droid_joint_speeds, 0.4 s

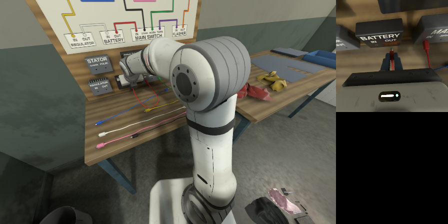R joints -32 14 98 -12 30 17, 605 316 897, 58 25 -77, 39 -92 0, 11. Torso joints 221. Base. Camera 5 144 1255, 71 -5 -70, -7 -100 0

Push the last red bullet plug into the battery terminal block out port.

[0.02, 0.09, -0.12, 0.01, 0.01, -0.03, 1.00, 0.000, 0.000, 0.000, 0.000]
